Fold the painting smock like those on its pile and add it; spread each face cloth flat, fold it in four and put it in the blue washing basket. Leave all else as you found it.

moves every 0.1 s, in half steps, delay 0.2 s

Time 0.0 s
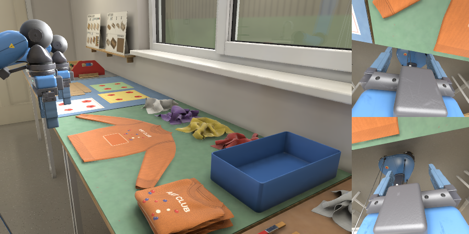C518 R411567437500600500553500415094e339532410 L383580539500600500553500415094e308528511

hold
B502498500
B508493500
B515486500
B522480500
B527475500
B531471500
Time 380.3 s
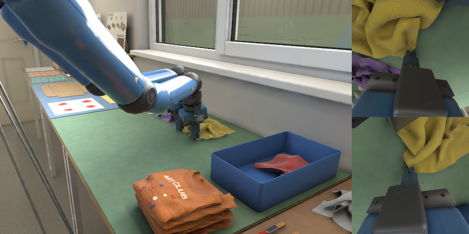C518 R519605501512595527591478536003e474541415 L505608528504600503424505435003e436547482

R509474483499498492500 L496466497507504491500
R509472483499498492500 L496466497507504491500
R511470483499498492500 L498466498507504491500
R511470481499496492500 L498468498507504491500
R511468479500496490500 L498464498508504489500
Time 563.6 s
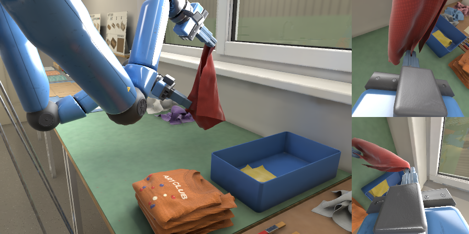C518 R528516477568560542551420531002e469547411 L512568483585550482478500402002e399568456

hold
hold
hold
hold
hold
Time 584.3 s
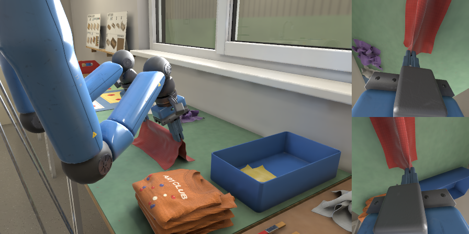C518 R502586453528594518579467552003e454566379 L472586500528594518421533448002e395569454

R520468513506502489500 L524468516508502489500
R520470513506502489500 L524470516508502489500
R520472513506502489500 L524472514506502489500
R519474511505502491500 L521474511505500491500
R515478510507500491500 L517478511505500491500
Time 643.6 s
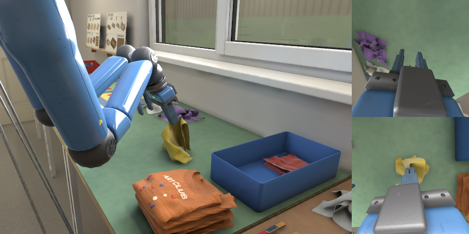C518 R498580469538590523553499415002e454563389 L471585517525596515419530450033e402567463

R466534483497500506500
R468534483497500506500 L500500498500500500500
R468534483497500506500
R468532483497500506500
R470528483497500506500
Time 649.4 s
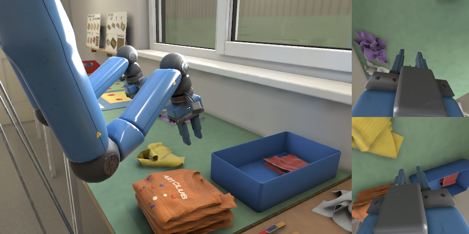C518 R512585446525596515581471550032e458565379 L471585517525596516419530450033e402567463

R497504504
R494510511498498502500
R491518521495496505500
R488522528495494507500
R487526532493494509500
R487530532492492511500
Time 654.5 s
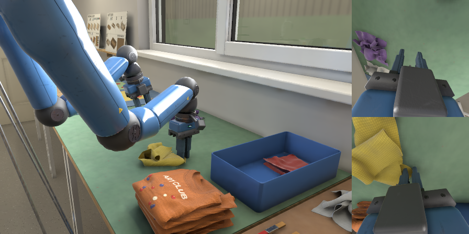C518 R506608463497600497577504564013e467557397 L471585517525596516419530450033e402567463

hold
R500504500500500500495
hold
hold
hold
hold
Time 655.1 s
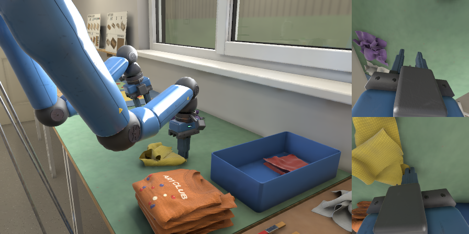C518 R506608463497600497577504564002e467557397 L471585517525596516419530450033e402567463

hold
R500498498501502496500 L500498500
R500490498503502494500 L500498500498498498500
R500478500507502491500 L500496498496498497500
R500470502510502487500 L499496496494496497500
R502466500508504485500 L501494494495496495500
R504462501508504485500 L501494492493496493500
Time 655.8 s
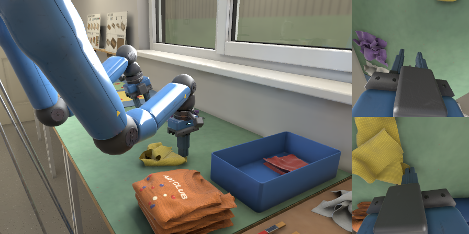C518 R506605463502600501578498563002e465558395 L471584517526595514420530448033e402567463

R504460503510504485500 L501494494491494493500
R503460505510504485500 L501492494491494493500
R505460505510504485500 L501492492491494493500
R507456505510504485500 L501492492491494493500
R507452507511504483500 L503492492489494492500
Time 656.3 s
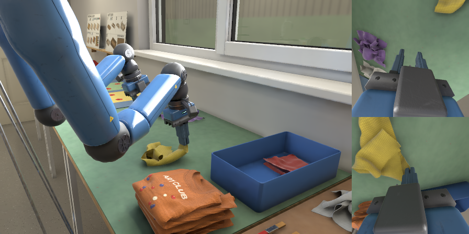C518 R507594464516598510579481559002e461561391 L471582515532594509425531442033e402567463

R507450507511504483500 L503492492489494490500
R509450507511504483500 L503490492489492490500
R509450509510504485500 L505490491489492492500
R509450509510502485500 L508488489489492490500
R511450508510502485500 L508488487488492488500
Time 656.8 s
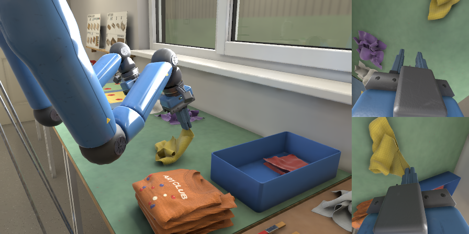C518 R509581466531593519577463553002e459561390 L472580513539592502431531434033e401567463

R511450508510502487500 L508488485486492488500
R511450510508502487500 L508486485486490488500
R513448510508502487500 L511484483486490488500
R512448512508502489500 L511484483484490487500
R512448512508502489500 L511486483484490487500
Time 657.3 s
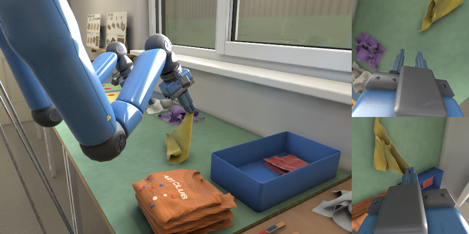C518 R512567468543586526572449548002e459561392 L475577509549587494441529425033e399567463

R512446512508502489500 L511486483484490487500
R515446510508502489500 L511484481486490488500
R515448510508500489500 L509486481486490488500
R514448512508500489500 L509488481486490488500
R515452510508502489500 L511488483486490488500
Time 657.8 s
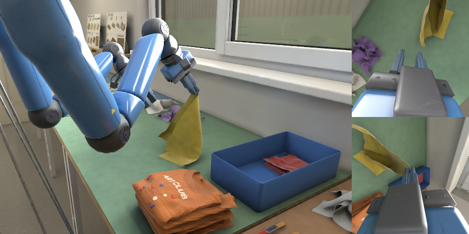C518 R516552472552579532567439542002e460558397 L478573505560579487452523416033e397568461

R515452510508502489500 L513488484488492488500
R513454510505500491500 L513488484488492488500
R513454510505500493500 L513488482486490488500
R513452508505500491500 L515490482486490488500
R513450508505500491500 L517490482486492488500
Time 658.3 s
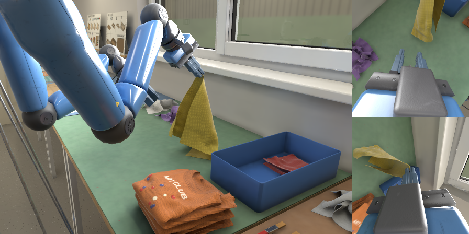C518 R519539475559572536561430538002e462555402 L481569500570570484462517409033e394568458

R513450510505500491500 L519488481486492488500
R515452510505500491500 L519490481487490490500
R515452510505500491500 L519490483487490490500
R513454508505500493500 L517490484488492488500
R511458508505500493500 L514492486489494490500
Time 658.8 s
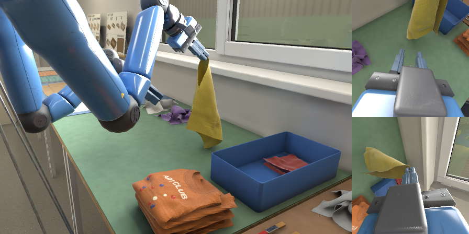C518 R523525477565565540555424534002e465550408 L486567495578559482472508404033e391569454

R509464507505500495500 L512492488491494493500
R507470505503500494500 L512494490491494493500
R508478503 L509496493
R504486503502500498500 L505498497496498497500
L502498498
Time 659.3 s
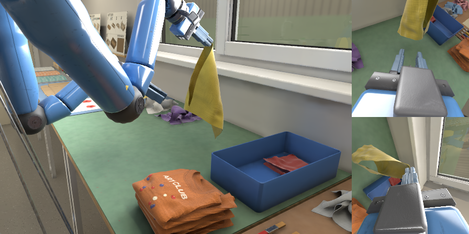C518 R526515479569559542550420531002e467546413 L490565491584551482478500402033e389569452

hold
hold
hold
hold
hold
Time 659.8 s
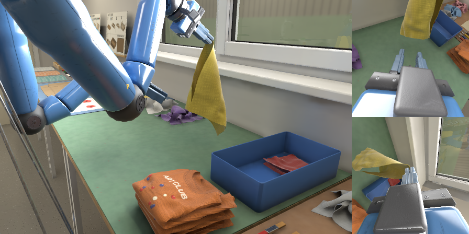C518 R526514480569559542550419531002e468545413 L490565491585550482479500402033e389569451

hold
hold
hold
hold
hold
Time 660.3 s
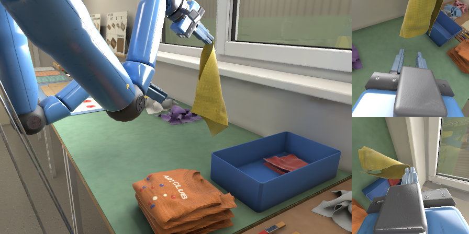C518 R526514480569559542550419531002e468545413 L490565491585550482479500402033e389569451

hold
hold
hold
hold
hold
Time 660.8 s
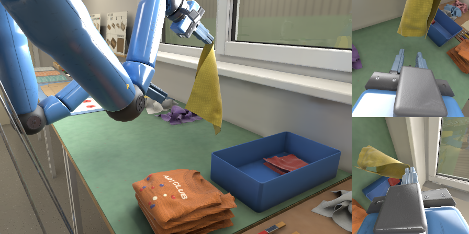C518 R526514480569559542550419531002e468545413 L490565491585550482479500402033e389569451

hold
hold
hold
hold
hold
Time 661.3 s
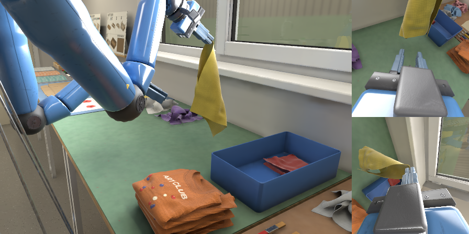C518 R526514480569559542550419531002e468545413 L490565491585550482479500402033e389569451

hold
hold
hold
hold
hold
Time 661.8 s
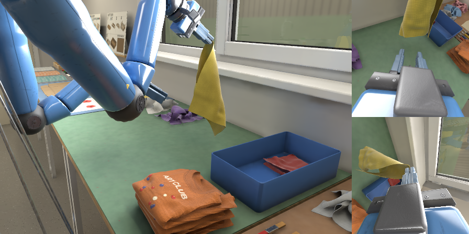C518 R526514480569559542550419531002e468545413 L490565491585550482479500402033e389569451

hold
hold
hold
hold
hold
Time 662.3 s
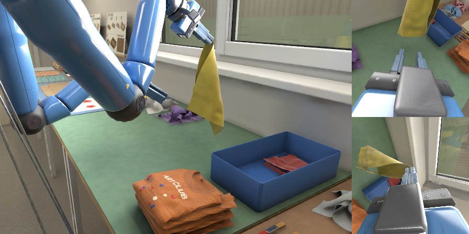C518 R526514480569559542550419531002e468545413 L490565491585550482479500402033e389569451

hold
hold
hold
hold
hold
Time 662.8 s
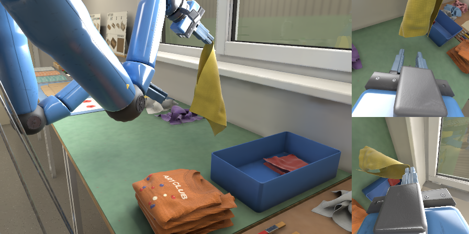C518 R526514480569559542550419531002e468545413 L490565491585550482479500402033e389569451

hold
hold
hold
hold
hold
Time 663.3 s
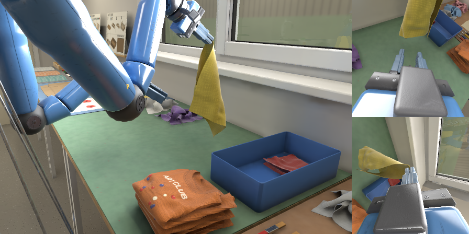C518 R526514480569559542550419531002e468545413 L490565491585550482479500402033e389569451

hold
hold
hold
hold
R500504500 L498502500
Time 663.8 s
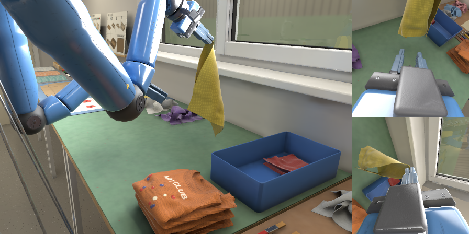C518 R526514480569559542550419531002e468545413 L490565491585550482479500402033e389569451

R500510498498500502500 L498504500
R499518496 L496506499
R497524495497500504500 L494510499
R496526497497500506500 L492514499
R497526495497498504500 L492516501
R495526493497498504500 L490518500
